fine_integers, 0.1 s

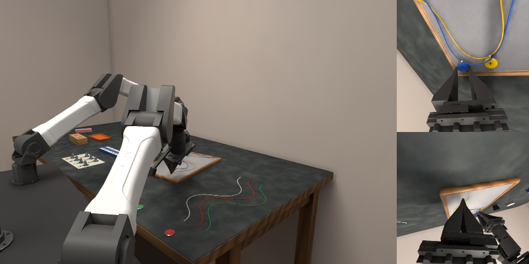R 478 174 35, 41 46 -79, -35 88 33, 0. L 665 377 30, 43 14 -89, -90 0 -43, 24. Camera -28 -618 394, 60 77 -23, 79 -61 1
47841,17360,3493,-3566,25493,5744,0,66503,37655,3020,-19447,18917,-3027,2399

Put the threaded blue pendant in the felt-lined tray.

49649,18367,3026,-3517,25041,5955,0,66813,37693,2895,-19364,18833,-3133,2258
